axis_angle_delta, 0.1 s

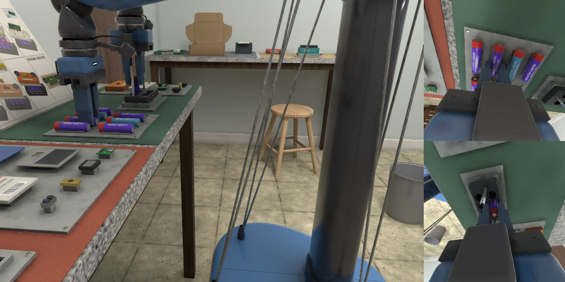R 442 5 865, 0 0 -100, 100 1 0, 20. L 470 213 822, 0 0 -100, 2 -100 0, 18. Base. Camera 156 806 1001, 10 -93 -35, -99 -11 0

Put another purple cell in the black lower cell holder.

right position: 0.0 0.0 0.0
left position: 0.0 0.0 0.0; gripper: 1.2
